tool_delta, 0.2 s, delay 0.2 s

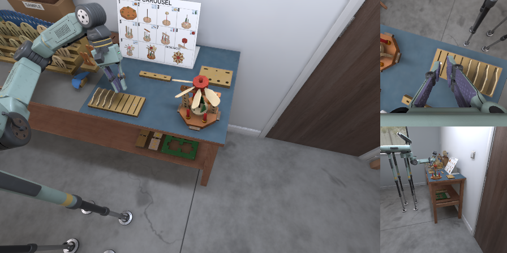R -272 568 520, 19 88 -43, -98 17 -9, 14. Base. Camera 1541, 0 86 51, 100 0 0

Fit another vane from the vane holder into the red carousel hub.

R474543504472502520500
